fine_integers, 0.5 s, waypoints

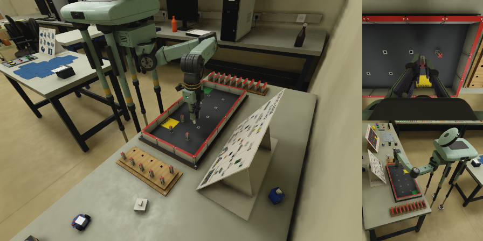R 657 -196 882, 1 -1 -100, -1 -100 1, 11. Base. Camera 1001 -729 1382, -48 60 -64, 82 57 -7
65685,-19580,88239,31335,-149,134,1084,0,0,0

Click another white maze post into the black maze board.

65852,-15146,84707,31415,-2,1,2,27,-27,-8
